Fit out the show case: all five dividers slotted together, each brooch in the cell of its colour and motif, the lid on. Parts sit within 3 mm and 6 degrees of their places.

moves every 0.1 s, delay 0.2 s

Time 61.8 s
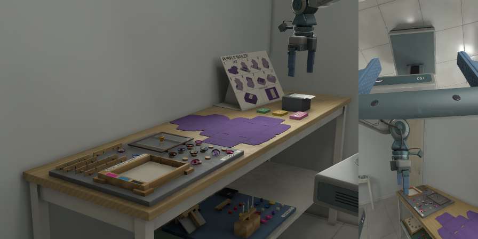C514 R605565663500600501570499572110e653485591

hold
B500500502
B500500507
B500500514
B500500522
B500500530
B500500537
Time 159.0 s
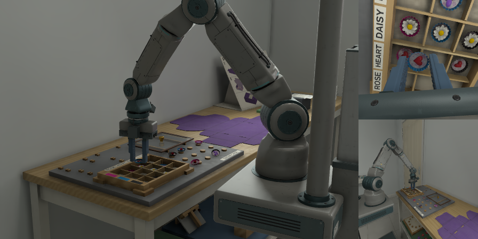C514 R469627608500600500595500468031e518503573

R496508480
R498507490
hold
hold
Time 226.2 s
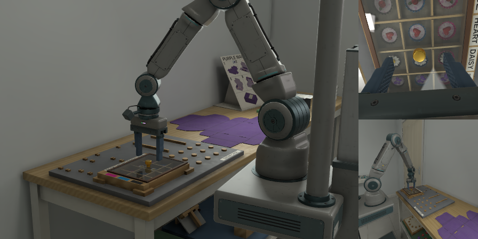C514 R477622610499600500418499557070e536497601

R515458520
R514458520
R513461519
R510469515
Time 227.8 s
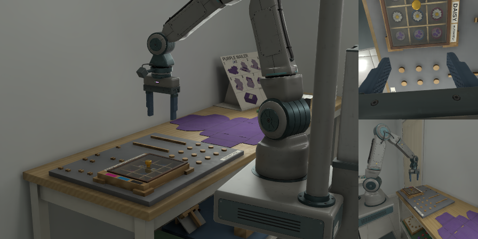C514 R487594623499600500418499557080e555488591

hold
hold
hold
hold
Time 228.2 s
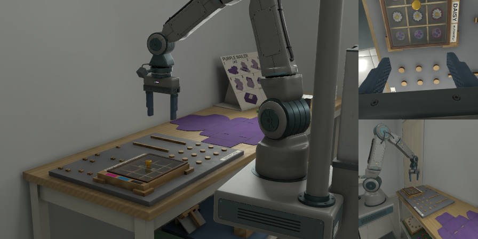C514 R487594623499600500418499557080e555488591

done
